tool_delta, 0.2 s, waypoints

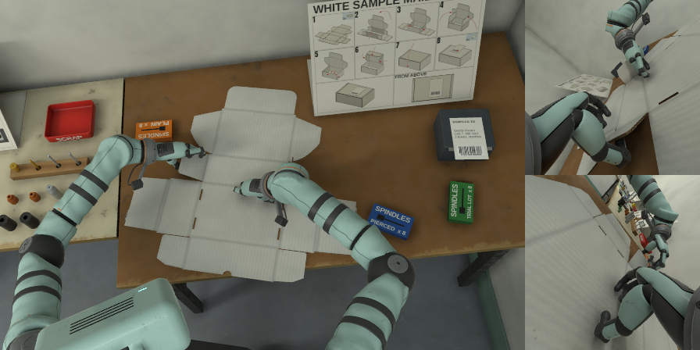R -123 1189 506, 2 99 14, -95 -2 31, 25, tips 13 14 90, 13 65 91, 5 37 62. L -281 1161 603, 41 91 11, -88 42 -21, 25, tips 14 -13 90, 13 -65 91, 5 -36 62. Base. Camera 1189, -8 90 43, 100 9 0

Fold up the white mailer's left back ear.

R502500511501500500507t504497503i499506503m500500499 L506476489495498502499t500500501i500500500m500500499 B500500500
